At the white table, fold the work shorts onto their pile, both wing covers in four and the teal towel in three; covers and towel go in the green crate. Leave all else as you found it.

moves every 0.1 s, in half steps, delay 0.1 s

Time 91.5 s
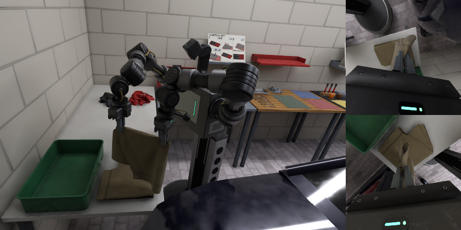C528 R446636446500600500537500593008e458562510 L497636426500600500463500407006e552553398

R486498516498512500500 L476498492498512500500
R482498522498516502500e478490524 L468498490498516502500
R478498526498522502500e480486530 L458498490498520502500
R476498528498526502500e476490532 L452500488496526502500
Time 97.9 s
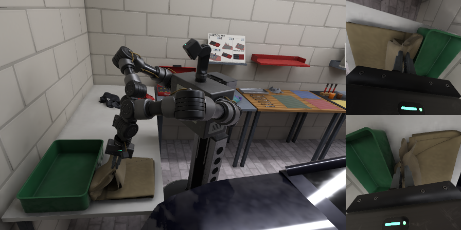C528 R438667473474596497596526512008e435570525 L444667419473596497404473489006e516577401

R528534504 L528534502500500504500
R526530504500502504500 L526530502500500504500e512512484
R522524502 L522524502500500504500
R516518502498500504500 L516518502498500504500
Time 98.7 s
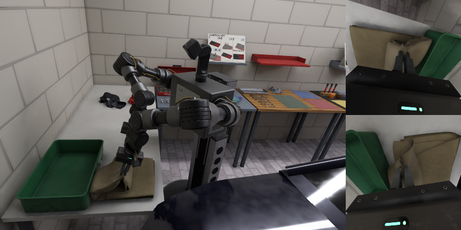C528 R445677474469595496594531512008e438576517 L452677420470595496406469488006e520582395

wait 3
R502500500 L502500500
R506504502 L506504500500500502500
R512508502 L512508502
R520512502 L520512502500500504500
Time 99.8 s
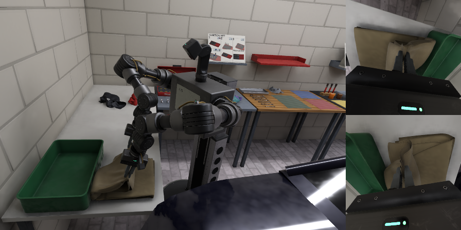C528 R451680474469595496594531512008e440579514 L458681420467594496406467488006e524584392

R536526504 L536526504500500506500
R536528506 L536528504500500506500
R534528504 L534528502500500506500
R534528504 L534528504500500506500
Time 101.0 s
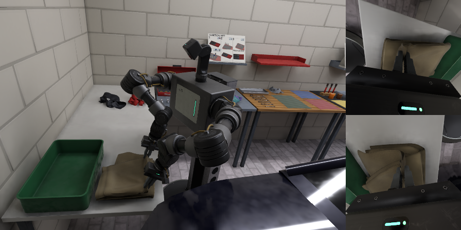C528 R472699477469595496594531512008e452594498 L479699423455589494411455489006e535604380

R514514502 L514514500500500504500
L508508502
hold
hold
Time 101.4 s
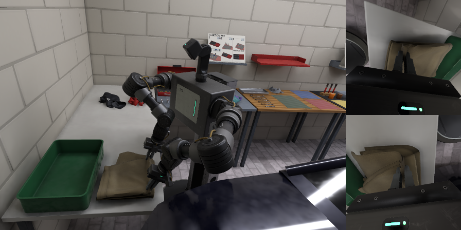C528 R475702477468595496594532511008e454596496 L481702423452588494413452489006e539608379

hold
R502498502502500498540 L504502500500500496540
R502494502502500498540 L504496500500500496540
R502490500500500498540 L504492500500500498540
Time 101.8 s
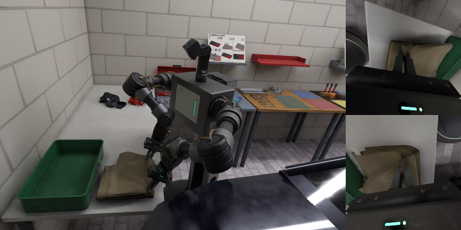C528 R475701477469595496594532512012e454596496 L482701423453588494413453489011e538607379

R502486500500500498540 L502488500500500500540
R502484500500500500531 L502484502500500500532
R502484502500500500500 L502484502
R502482502500500498500 L502482500500500498500
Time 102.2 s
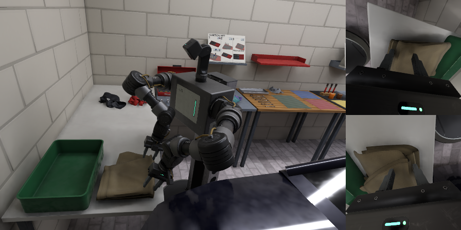C528 R475699477469595496594531512048e454594496 L482699424453588494412453489054e539605379

R500480502500500496500 L504478500500500496500
R500470502502500494500 L508470502502500494500
R500460504502500494500 L510462502502500492500e496450512
R502448508500500490500 L508450502500500488500
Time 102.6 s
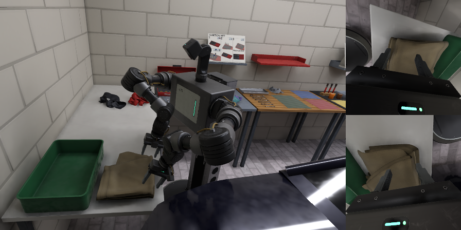C528 R475693478472596497595528512064e452590499 L484694423456590495411456489065e539600380

R500440512500502488500e474446542 L504438504500500486500
R492432520502504488500e470442552 L500430506502500482500
R482424524502504488500e462442564 L494424506502500480500
R470422530500504488500 L486422506502500478500
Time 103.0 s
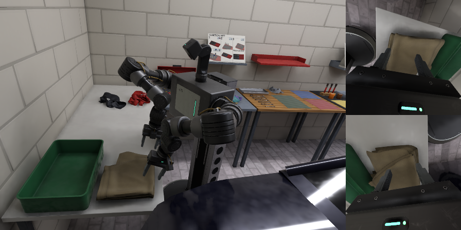C528 R475680481480598498597520510064e446580507 L484680424466594496407466488065e538585384

R460424536500504486500 L478422508502500476500
R450428542502504486500 L470428512502500476500
R444434544502504488500 L464434512502500478500
R442444544502504488500 L460444510502500480500
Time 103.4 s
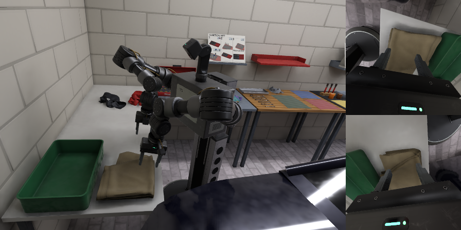C528 R465664488490599499599511508064e435569526 L479664426482598497402482488065e536571391

R442452542502504490500 L460452510502500484500
R446462538502504492500e476484582 L462462510502500486500e466474544
R450470534500504494500e482488572 L464468508502500488500
R460478530500502494500e486494558 L470476506500500490500
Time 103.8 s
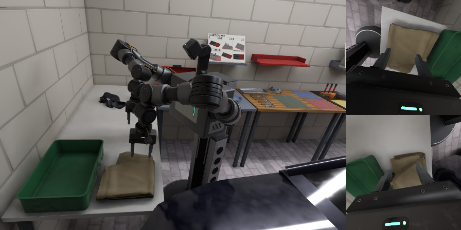C528 R453654497497600500600503505064e427565546 L471655428494600499401494488065e528564400

R466482524502502496500 L474482504500500492500
R474486518502502498500 L480488504500500494500
R482490512 L484492502
R490496506500500498500 L492496500
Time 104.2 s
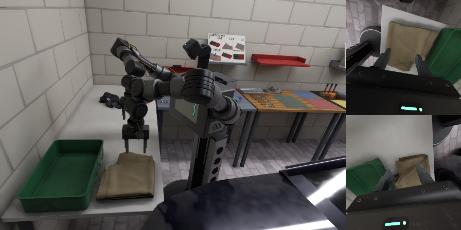C528 R446651502500600500600500504064e424564556 L466651429500600500401500488065e522562407

L498498500
R500500500500500500500
hold
hold
B494500507
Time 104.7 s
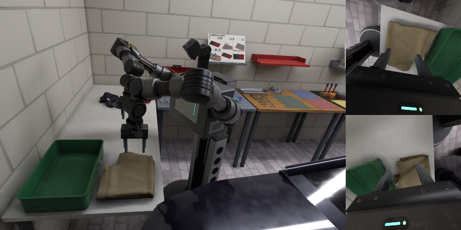C528 R446650502500600500600500504064e424564558 L465651429500600500401500488065e521562408

B483500518
L506498500500500500500 B470499531
R512494500 B459499541
B450498551
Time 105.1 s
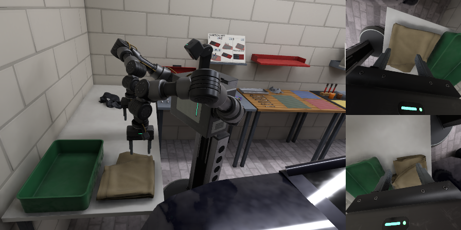C528 R451651500501600500600499509064e428564555 L474651428500600500402500483065e533562410

L506496502 B442497559
B437496565
R502500502 B435496567
B435496567
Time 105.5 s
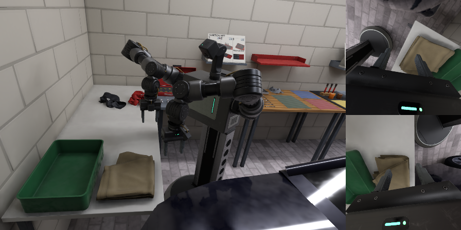C528 R478650498500600500597500526064e445564548 L513651431500600500406500466065e573562423

L500500502 B436496565
B442497560
B449497553
R494502498 B457498545
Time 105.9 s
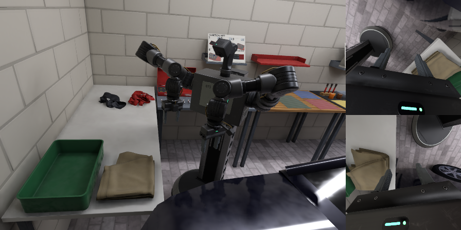C528 R507650501500600500590500544064e464564543 L555650442500600499414499449065e614562446

R494502498 B468499532
L494502498 B480499519
hold
L492502496 B499500499
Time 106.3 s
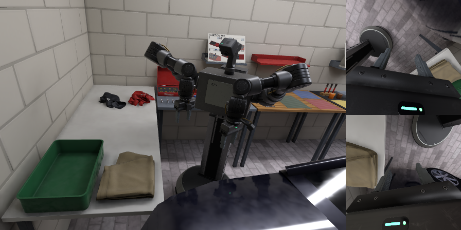C528 R522650506500600500585500553064e475564543 L575650452499600499420499440065e634562461

R494504496 B501500491
L498502498 B500500484
B500500476
B500500470
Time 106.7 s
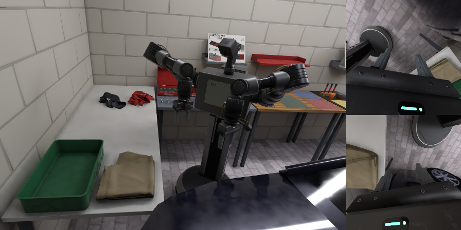C528 R519651507500600500586500551064e474564546 L571651452500600500418500442065e630562460

R498498502 L498498502 B500500463
R496500500 B500500456
L496500500 B500500449
B500500443
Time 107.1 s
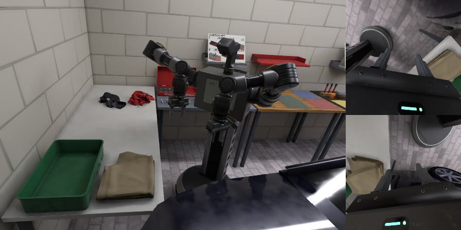C528 R512650517500600500591500541064e470564560 L557651456500600500413500451065e617562458

B500500439
R500500502 B500500433
B500500430
B500500425
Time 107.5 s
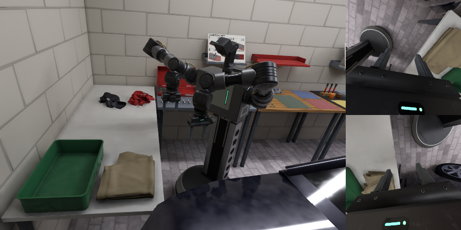C528 R501650534500600500597500524064e468564584 L535650466500600500405500467065e594562457

R500500502 B500500421
L500500502500502500500 B500500419
B500500417
L500500502 B500499414
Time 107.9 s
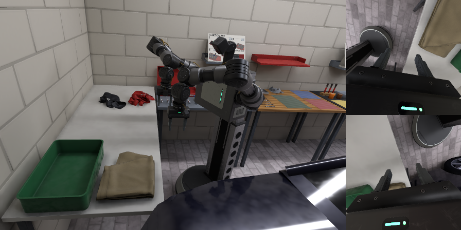C528 R492650558500600500600500502064e472564614 L509651484500600500400500490065e565562461

B500499415
B499499413
B499499414
B500499414
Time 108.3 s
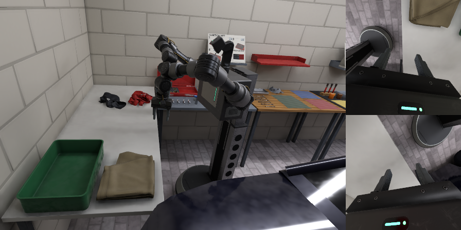C528 R489650586500600500597500476064e484564645 L487651510500600500401500516065e535562474

B500499415
B500499418
B500499419
B500499424
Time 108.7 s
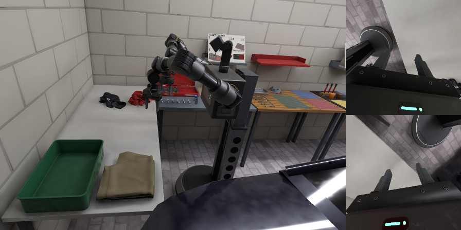C528 R493650613500600500588500453064e502564672 L472651540500600500408500540065e510562494

L502498498 B499499426
B499499431
B499499434
B500499440
